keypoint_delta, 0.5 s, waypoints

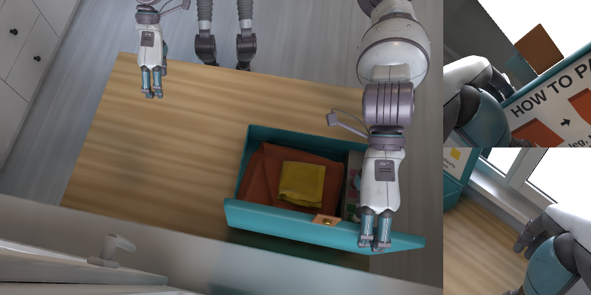R -217 865 560, -2 98 -18, -12 -18 -98, 65, tips 21 16 153, 30 101 155, 6 101 155. L 262 731 117, 4 88 -47, 12 47 88, 52, tips 21 -22 153, 30 -95 155, 6 -94 155. Camera 1873, -4 93 37, 100 4 0

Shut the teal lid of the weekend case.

R500500500t500500500i500500500m500500500 L503500513499498497500502505t500499500i500501500m500501500
